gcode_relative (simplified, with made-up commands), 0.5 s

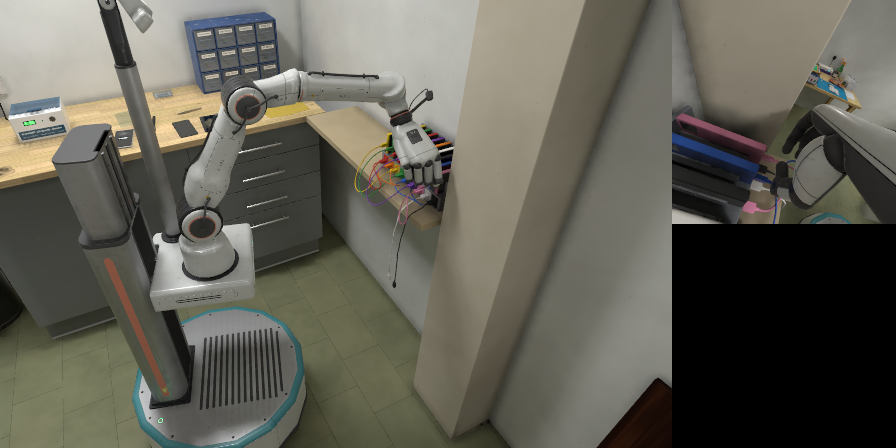R 731 2 1006, 22 7 -97, 18 -98 -3, 6, tips 25 47 155, 25 87 157, 9 62 101, -14 57 92, -31 56 83. Base. Camera 271 -1059 1728, 13 78 -61, 98 -18 -1

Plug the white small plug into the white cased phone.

G91 G1 X-95.0 Y-10.4 Z-1.6 A-5.0 B0.6 C0.7 S10.5
M100 (thumb) -0.1 -1.6 0.0
M100 (index) 0.2 2.3 0.2
M100 (middle) 0.0 -0.3 2.8
M100 (little) 0.7 -0.1 1.1
